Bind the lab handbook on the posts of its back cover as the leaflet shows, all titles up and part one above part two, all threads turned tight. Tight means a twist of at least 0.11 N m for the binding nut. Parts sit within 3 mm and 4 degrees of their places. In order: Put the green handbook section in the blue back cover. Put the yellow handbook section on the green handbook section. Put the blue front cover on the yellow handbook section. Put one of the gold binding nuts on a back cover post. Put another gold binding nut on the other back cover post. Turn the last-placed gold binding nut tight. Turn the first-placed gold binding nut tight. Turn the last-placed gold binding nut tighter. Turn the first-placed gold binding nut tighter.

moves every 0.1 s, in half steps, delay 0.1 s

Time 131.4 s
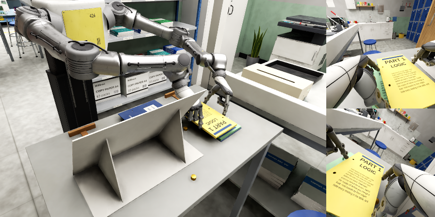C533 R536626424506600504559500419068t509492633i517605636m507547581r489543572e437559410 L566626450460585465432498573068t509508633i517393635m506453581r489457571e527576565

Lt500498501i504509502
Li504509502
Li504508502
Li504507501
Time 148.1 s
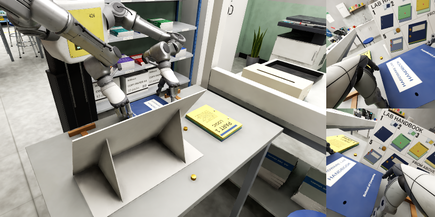C533 R466624426515598514558502419072t509491633i516612634m507547581r489543572e409511393 L509624461484598487433499574074t509511633i516390635m506453581r489457571e523586573

R501498528500522500500 L508500485500522503500
R500498531500526500500 L510498481498524501500t500498500i505499500
R499496533500530500500i504501500 L509496479498526501500
R500496534502530499500 L507496478498528501500
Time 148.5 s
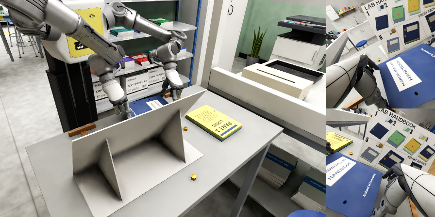C533 R465624431516598511545503411072t509492633i516613634m507547581r489543572e415513396 L513625458482598491445497583073t509510633i517387634m506453581r489457571e525582573

R501498536500530497500 L506498476500528503500
R504498536499530498500 L506498476498528501500t500498500
R506498535499528498500e550516534 L503498476498528501500t500496501
R506498535500528497500 L502496477498528501500i504499500
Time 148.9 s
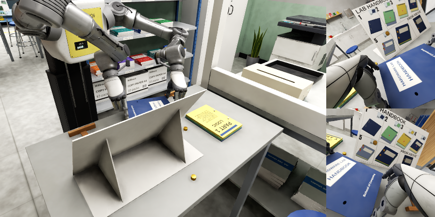C533 R464624437518598508526503403072t509491633i517612634m507547581r489543572e423517400 L516625454480598495463497593073t509509632i517388634m506453581r489457571e526577570

R509496535500530497500 L499496477498528501500t500495501
R509496535500530500500 L498498476500530503500
R510498533500530500500 L498498476500530503500t500497500
R513498534500530497500 L495498475498528501500
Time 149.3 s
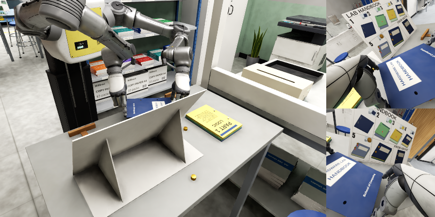C533 R464624443519598504506503400072t509491633i516612634m507547581r489543572e431520406 L519625450479598499483497598072t509508633i517387634m506453581r489457571e528572566

R513498534500530497500 L493498477500528500500t500498501i504501501
R514498535499530498500 L493498477501528502500t500498501
R516498531499528498500 L492498478501526502500
R516498525500526497500 L489498481498524501500i504502501
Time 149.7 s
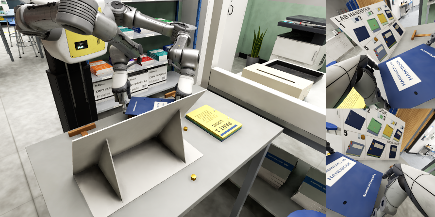C533 R465624450519598500486503401072t509491633i516612634m507547581r489543572e438524412 L520625446479598503503497600072t509508633i517386634m506453581r489457571e528569558

R514502520500522497500 L487502485500520500500
R511506517499516498500 L487508488501516502500e495500470
R512514511499512498500 L487516490501510502500i504503501e495504475
R510520505 L486522496
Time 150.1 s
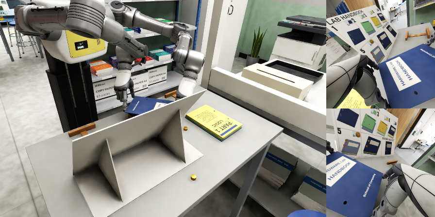C533 R467626455519598497472503404072t509492633i516612634m507547581r489543572e443529417 L521626443480598506517498599072t509508633i517387634m506453581r489457571e528568552

R508522501 L487526500501502502500
R507520499 L486524502
R506514498 L486518502i503503502
R506506498
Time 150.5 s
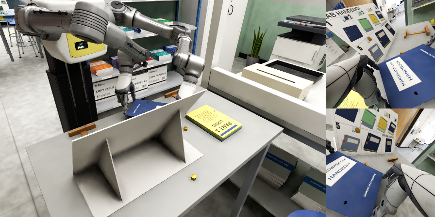C533 R467630455518598497471503404072t509492633i516612634m507547581r489543572e444532418 L521630443479598506518498598072t509508633i517387634m506453581r489457571e527570551

Ri505501500 Li503504501
Li504504501
hold
Li504504501
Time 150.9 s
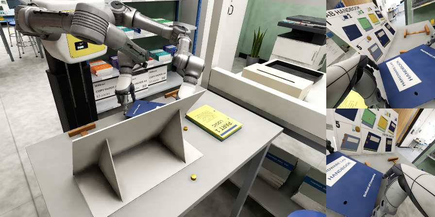C533 R467631455519598497471503404072t509491633i516612634m507547581r489543572e444533418 L521631443479598506518498598072t509509633i516388634m506453581r489457571e527571551

Li504505502
Li504507503
Li504509503
Li504511503
Li504511503
R506500495500502497500 L487506500504500502500i504510503
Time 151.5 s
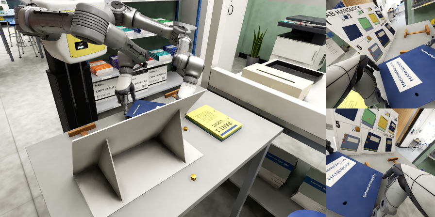C533 R467631455519598498471503404072t509491633i516611634m507547581r489543572e444533418 L521631443479598506517498598071t509510633i516392635m506453581r489457571e527571551

R506502495502502499500i506503499 L487512500i504510503
R502502499 L490510501504500502500
R496500501502500499500i505504499 L494506502
R491498502i505505498 L498500501
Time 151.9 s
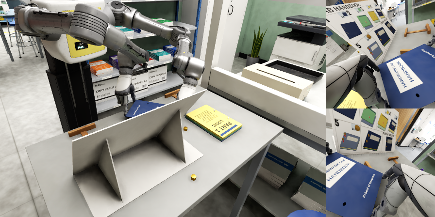C533 R467631455518598499471504404072t509491633i518611635m507547581r489543572e444533417 L521632442479597507517496599069t509509633i516395636m506453581r489457571e527571550

R488498502i503505498 L503500500
R487496503i502505498 L507496499t500502500i503503501
R484494503i502506497 L510492499t500504500i502500500
R487480503t500499500i497503498 L507476499i499494498
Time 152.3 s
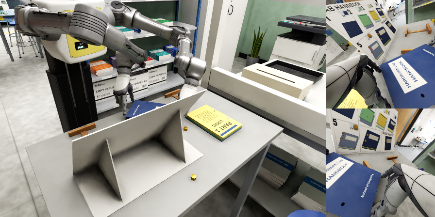C533 R465631456519598499471505404070t509493633i521612635m507547581r489543572e443533417 L522632442478597508517496598064t509507633i520400638m506453581r489457571e526571549

R491464502t500497500i496501499 L503460500i497489497
R493454501i495500500 L500448500i496489497
R494456500 L500448500
R497472500 L500466500
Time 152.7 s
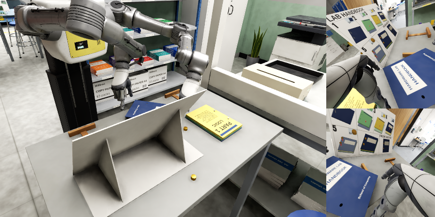C533 R464624456519598499471505404073t509490633i517611635m507547581r489543572e442529416 L524624442479597508517496598073t509510633i517389635m506453581r489457571e527568549

R498488501
hold
hold
hold
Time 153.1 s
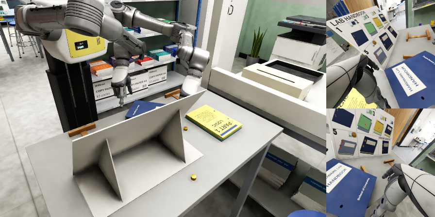C533 R464622456519598499471505404073t509490633i516612634m507547581r489543572e441526416 L524622442478597508517496598073t509510633i516388634m506453581r489457571e528566549

hold
hold
hold
L497498500
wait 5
Le504476489
Le505460488
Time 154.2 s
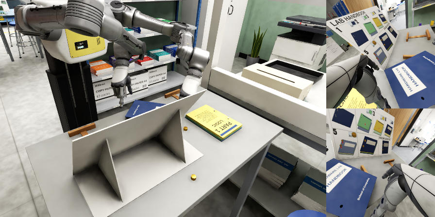C533 R464622456519598499471505404073t509490633i516612634m507547581r489543572e441526416 L524622442478597508517496598073t509510633i516388634m506453581r489457571e528564549

L497496500e505452488
Le504456489
hold
hold
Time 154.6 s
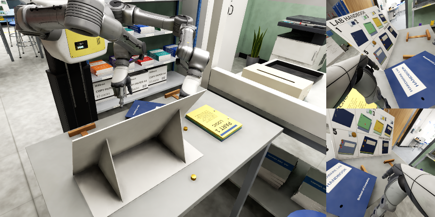C533 R464622456519598499471505404073t509490633i516612634m507547581r489543572e441526416 L524622442478597508517496598073t509510633i516388634m506453581r489457571e529556548

hold
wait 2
R500498494500494500500 L492498506500494500500
R504498489500484500500 L488498513500484500500
R508498485498474501500 L483498520500474500500
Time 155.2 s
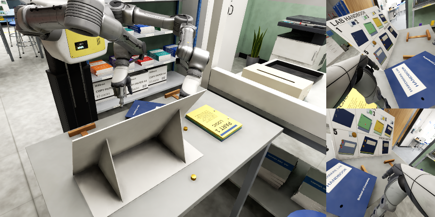C533 R464622456519598499472505404073t509490633i516612634m507547581r489543572e441526415 L523622442478597508516496599073t509510633i516388634m506453581r489457571e529555549

R513500481498468501500e487480490 L477498522500468500500
R515500477498464501500 L472500526500464500500
R513498476500464500500 L471500527498464501500
R513498476500464500500 L471500527498464501500
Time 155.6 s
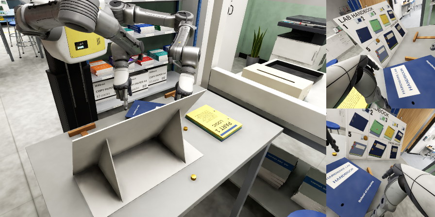C533 R467622452518598503494504400073t509490633i516612634m507547581r489543572e438522413 L520622446477597503494496600073t509510633i516388634m506453581r489457571e531553557

R516500476498462501500 L471500527498462501500
R516500476497462500500 L471502527500462503500e498530528
R515498477499462498500 L472502526500462503500e496532527
R515498477500462500500 L472500526498462501500e495534522
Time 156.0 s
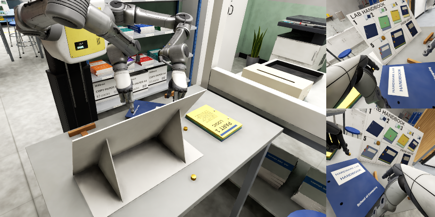C533 R471622447515599507524503403073t509490633i516612634m507547581r489543572e432518407 L514622452476597495465496594073t509510633i516388634m506453581r489457571e531559567

R515498477500462500500 L471500527500462500500
R515498474499462498500 L472500526500462500500
R515498474499462498500 L471500525500462500500
R516500476497462500500 L470502526500462500500
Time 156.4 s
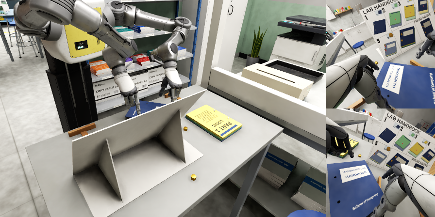C533 R474622443513599510546503411073t509490633i516612634m507547581r489543572e426515404 L509622457478597489444497582073t509510633i516388634m506453581r489457571e530564570

R515500477498464501500 L471500527500462500500
R515498477500464500500 L472500526500462500500
R515498477499462498500 L471502525500464500500
R517498477499462498500e471488485 L470502526500464500500
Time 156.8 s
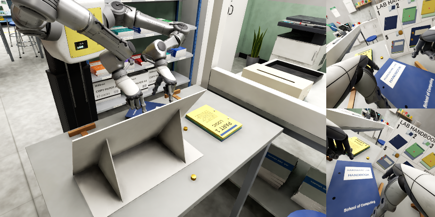C533 R477622438509599512568502427073t509490633i516612634m507547581r489543572e419513399 L504622462482597482423498564073t509510633i516388634m506453581r489457571e528572571

R516498476499462498500e475486490 L470502526500462500500
R517498477500462500500 L471502527502462499500
R515500477500462500500 L472504526503462500500e490528464
R515500477499464498500 L474502525502464499500e490526464
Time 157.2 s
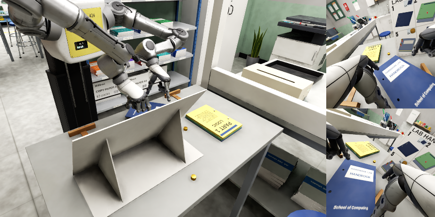C533 R481623433506599513586502449073t509490633i516612634m507547581r489543572e414510397 L499622467488596476409498541073t509510633i516388634m506453581r489457571e526579567

R514498480500468497500 L474502522502468499500e487528464
R511498485502474499500 L477500519503474500500e486526468
R508498491500480500500 L482502516503480500500e489520475
R503498495 L489502509503488500500
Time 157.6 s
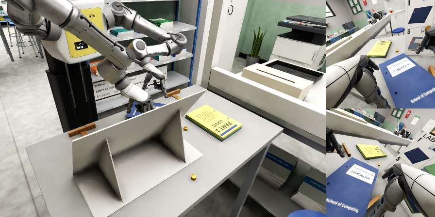C533 R484623429503599514595501470073t509490633i516612634m507547581r489543572e412507397 L495622472494596474402499519073t509510633i516388634m506453581r489457571e524584561

hold
L497500500502500499500
L497498500
hold
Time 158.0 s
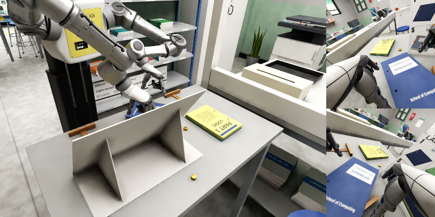C533 R485623428503599513597501474073t509490633i516612634m507547581r489543572e412506398 L493623473495596474401499514073t509510633i516388634m506453581r489457571e523586559

hold
hold
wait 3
Le506486498
Le515464495
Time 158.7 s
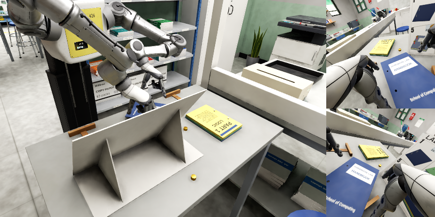C533 R485623428503599513597501474073t509490633i516612634m507547581r489543572e412506398 L494623473495596474401499514073t509510633i516388634m506453581r489457571e523585559

Le519448492
L498498501
Le506480498
hold
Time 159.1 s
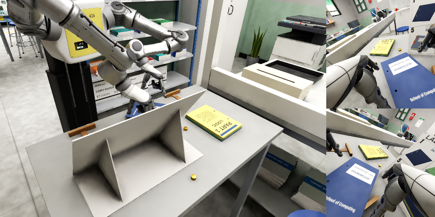C533 R485623428503599513597501474073t509490633i516612634m507547581r489543572e412506398 L494623473496597474401499514073t509510633i516388634m506453581r489457571e525579558

hold
hold
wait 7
R500514503 L498514501
R500530503 L500530503
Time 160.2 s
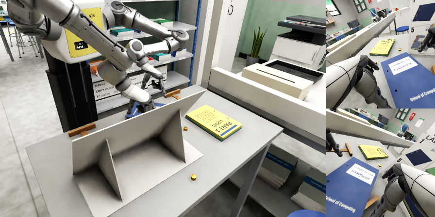C533 R485623428503599513597501474073t509490633i516612634m507547581r489543572e412506398 L494623473495597474401499514073t509510633i516388634m506453581r489457571e526578557

R501540502 L501540502
R503538503500498497500 L501536502
R501528507 L500526497
R499516511 L498516494
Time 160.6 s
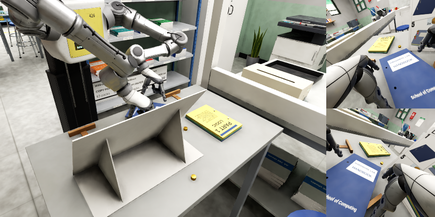C533 R485630428503599514597501474073t509490633i516612634m507547581r489543572e414513395 L494630473495597474401499514073t509510633i516388634m506453581r489457571e524582559

R502506514 L497506490
R502502514 L495500488e500496484
R502498514 L495498485500500500500
R500498516 L495498488
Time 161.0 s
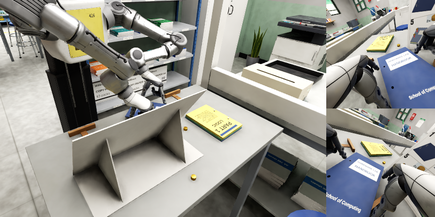C533 R486632431503599514597500475073t509490633i516612634m507547581r489543572e415517395 L494632470495597474401499514073t509510633i516388634m506453581r489457571e524583556

L496498493
R499496511 L498496494
R499490508i502500500 L498490494i502500500
R499482508 L496482495
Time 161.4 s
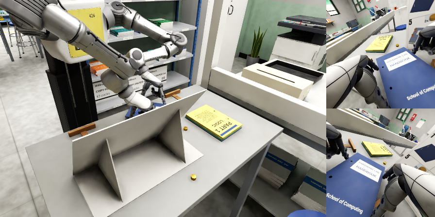C533 R486632431503599513597500476074t509489633i515612634m507547581r489543572e415516395 L494632470495597475401499515074t509511633i515388634m506453581r489457571e524582556

R499472508 L496470495i503499500
R498466510i503501500 L496464495
R499466511 L496466495
R499470511 L496470495t500498501i503498500
